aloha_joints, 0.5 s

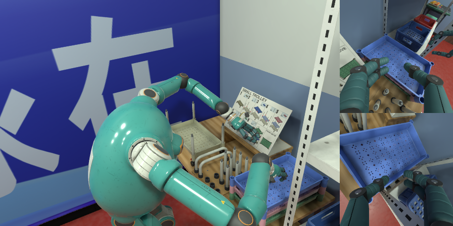R joints 65 56 -51 106 53 -58 69, 580 -125 836, 50 34 -80, 87 -20 45, 31, tips 0 -24 146, 12 24 147, -12 24 147. L joints 85 71 -83 106 -122 15 -49, 592 120 888, 55 -61 -57, -65 -74 17, 32, tips 0 25 146, 12 -24 147, -12 -24 146. Torso joints 440. Base. Camera 87 -877 1660, 7 88 -48, 99 -13 -10
[1.480, 1.241, -1.451, 1.855, -2.137, 0.265, -0.853, 0.25, 0.000, 0.025, 0.146, 0.012, -0.024, 0.147, -0.012, -0.024, 0.146, 1.136, 0.975, -0.898, 1.842, 0.924, -1.015, 1.209, 0.25, 0.000, -0.024, 0.146, 0.012, 0.024, 0.147, -0.012, 0.024, 0.147, 0.440, 0.000, 0.000, 0.000]

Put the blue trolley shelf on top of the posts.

[1.522, 1.092, -1.389, 1.799, -2.145, 0.696, -0.593, 0.25, 0.000, 0.025, 0.146, 0.012, -0.024, 0.147, -0.012, -0.024, 0.147, 1.161, 0.839, -0.830, 1.737, 0.822, -1.095, 1.505, 0.25, 0.000, -0.025, 0.146, 0.012, 0.024, 0.147, -0.012, 0.024, 0.147, 0.441, 0.000, 0.000, 0.000]
